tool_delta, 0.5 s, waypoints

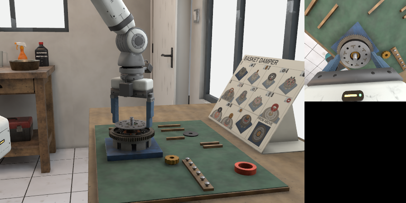R -57 234 847, -1 100 0, 91 0 -41, 97. Base. Camera 1155, 0 21 98, 100 0 0

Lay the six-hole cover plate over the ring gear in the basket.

R500499514500500500490 B500500500
